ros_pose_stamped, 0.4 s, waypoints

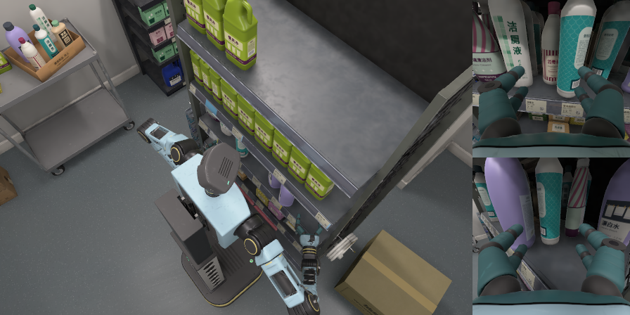R 377 -243 96, 69 72 0, 72 -69 0, 82, tips 19 -49 131, 19 49 131, -19 49 131, -19 -49 131. L 285 304 103, 99 13 -1, 13 -99 0, 78, tips 19 47 131, 19 -47 132, -19 -47 131, -19 48 131. Base. Camera -173 -464 1655, 28 39 -88, 78 -63 -3
right_pose: {position: {x: 0.3772, y: -0.2428, z: 0.0960}, orientation: {x: -0.649, y: -0.276, z: -0.652, w: 0.279}}
right_gripper: {position: 0.0818}
right_thumb: {thumb_x: 0.0186, thumb_y: -0.0491, thumb_z: 0.1311}
right_index: {index_x: 0.0186, index_y: 0.0489, index_z: 0.1312}
right_middle: {middle_x: -0.0186, middle_y: 0.0493, middle_z: 0.1306}
right_ring: {ring_x: -0.0186, ring_y: -0.0490, ring_z: 0.1312}
left_pose: {position: {x: 0.2848, y: 0.3044, z: 0.1034}, orientation: {x: -0.708, y: -0.047, z: -0.704, w: 0.045}}
left_gripper: {position: 0.0782}
left_thumb: {thumb_x: 0.0186, thumb_y: 0.0471, thumb_z: 0.1312}
left_index: {index_x: 0.0186, index_y: -0.0473, index_z: 0.1315}
left_middle: {middle_x: -0.0186, middle_y: -0.0470, middle_z: 0.1313}
left_ring: {ring_x: -0.0186, ring_y: 0.0477, ring_z: 0.1311}
base: {forward: 0.0000, left: 0.0000, turn_left: 0.000}

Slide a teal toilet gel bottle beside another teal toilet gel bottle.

right_pose: {position: {x: 0.4796, y: -0.1384, z: 0.0954}, orientation: {x: -0.654, y: -0.277, z: -0.649, w: 0.273}}
right_gripper: {position: 0.0820}
right_thumb: {thumb_x: 0.0186, thumb_y: -0.0491, thumb_z: 0.1319}
right_index: {index_x: 0.0186, index_y: 0.0497, index_z: 0.1312}
right_middle: {middle_x: -0.0186, middle_y: 0.0494, middle_z: 0.1305}
right_ring: {ring_x: -0.0186, ring_y: -0.0497, ring_z: 0.1312}
left_pose: {position: {x: 0.2850, y: 0.3045, z: 0.1033}, orientation: {x: -0.707, y: -0.047, z: -0.704, w: 0.045}}
left_gripper: {position: 0.0781}
left_thumb: {thumb_x: 0.0186, thumb_y: 0.0478, thumb_z: 0.1311}
left_index: {index_x: 0.0186, index_y: -0.0477, index_z: 0.1315}
left_middle: {middle_x: -0.0186, middle_y: -0.0470, middle_z: 0.1312}
left_ring: {ring_x: -0.0186, ring_y: 0.0473, ring_z: 0.1312}
